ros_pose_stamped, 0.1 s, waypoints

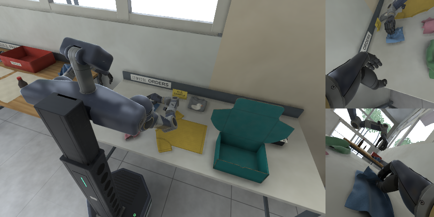R 561 -33 40, 0 71 -71, 0 71 71, 0, tips 16 41 122, 21 56 124, 4 57 125, -13 53 122, -27 55 109. L 515 303 181, 0 0 -100, -57 82 0, 46, tips 15 -16 125, 21 -77 126, 4 -77 126, -13 -78 122, -27 -80 109. Base. Camera -417 -473 923, 72 22 -66, 33 -94 4
right_pose: {position: {x: 0.5614, y: -0.0328, z: 0.0397}, orientation: {x: -0.001, y: 0.924, z: 0.382, w: 0.000}}
right_gripper: {position: 0.0005}
right_thumb: {thumb_x: 0.0161, thumb_y: 0.0410, thumb_z: 0.1225}
right_index: {index_x: 0.0206, index_y: 0.0563, index_z: 0.1242}
right_middle: {middle_x: 0.0042, middle_y: 0.0567, middle_z: 0.1248}
right_ring: {ring_x: -0.0125, ring_y: 0.0531, ring_z: 0.1217}
right_little: {little_x: -0.0274, little_y: 0.0550, little_z: 0.1091}
left_pose: {position: {x: 0.5149, y: 0.3034, z: 0.1805}, orientation: {x: 0.300, y: -0.954, z: 0.001, w: 0.003}}
left_gripper: {position: 0.0462}
left_thumb: {thumb_x: 0.0150, thumb_y: -0.0159, thumb_z: 0.1246}
left_index: {index_x: 0.0214, index_y: -0.0770, index_z: 0.1258}
left_middle: {middle_x: 0.0041, middle_y: -0.0771, middle_z: 0.1255}
left_ring: {ring_x: -0.0127, ring_y: -0.0778, ring_z: 0.1218}
left_little: {little_x: -0.0275, little_y: -0.0801, little_z: 0.1091}
base: {forward: 0.0000, left: 0.0000, turn_left: 0.000}

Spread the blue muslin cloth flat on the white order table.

right_pose: {position: {x: 0.5619, y: -0.0379, z: 0.0389}, orientation: {x: -0.001, y: 0.924, z: 0.381, w: 0.000}}
right_gripper: {position: 0.0000}
right_thumb: {thumb_x: 0.0161, thumb_y: 0.0433, thumb_z: 0.1216}
right_index: {index_x: 0.0205, index_y: 0.0552, index_z: 0.1240}
right_middle: {middle_x: 0.0042, middle_y: 0.0557, middle_z: 0.1239}
right_ring: {ring_x: -0.0125, ring_y: 0.0536, ring_z: 0.1217}
right_little: {little_x: -0.0274, little_y: 0.0556, little_z: 0.1091}
left_pose: {position: {x: 0.5149, y: 0.3034, z: 0.1805}, orientation: {x: 0.304, y: -0.953, z: 0.002, w: 0.003}}
left_gripper: {position: 0.0457}
left_thumb: {thumb_x: 0.0151, thumb_y: -0.0166, thumb_z: 0.1246}
left_index: {index_x: 0.0214, index_y: -0.0771, index_z: 0.1259}
left_middle: {middle_x: 0.0041, middle_y: -0.0763, middle_z: 0.1257}
left_ring: {ring_x: -0.0128, ring_y: -0.0774, ring_z: 0.1218}
left_little: {little_x: -0.0274, little_y: -0.0803, little_z: 0.1090}
base: {forward: -0.0005, left: 0.0000, turn_left: 0.000}
